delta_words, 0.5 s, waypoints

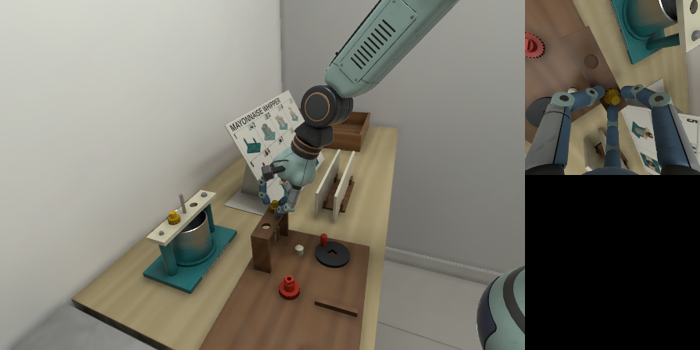R 11 372 543, -39 91 12, -19 -21 96, 28, tips 0 -22 146, 19 11 146, -19 11 146. Base. Camera 498, -3 48 88, 100 6 0

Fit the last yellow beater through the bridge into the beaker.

R down 3 tipaway 0 close 25t500506498i492495497m508495497
